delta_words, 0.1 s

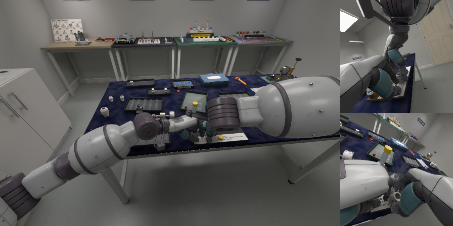R 186 464 390, 0 100 0, 49 0 87, 30, tips 21 33 153, 34 84 155, 9 82 154. L 130 467 387, 58 81 6, -72 54 -43, 0, tips 22 -44 153, 24 -73 155, 9 -54 93. Base. Head -1 40. Camera 503, 0 65 76, 100 0 0

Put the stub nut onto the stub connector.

R right 2 up 26 away 1 ccw 1 close 15t502520495i499490497m500492497 L down 9 away 1 tipaway 0 open 19t495520503i500500500m500500500 B500500500 E499500
